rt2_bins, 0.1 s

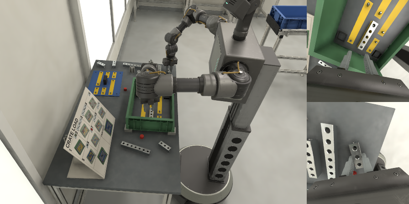R 382 -466 22, 1 0 -100, -89 -46 -1, 24. L 460 111 134, 1 -1 -100, -94 -34 0, 38. Base. Camera 345 1063 1096, 7 -73 -68, -99 -14 5

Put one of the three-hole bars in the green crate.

0 128 128 128 128 128 128 252 130 140 134 127 128 142 168 128 128 128
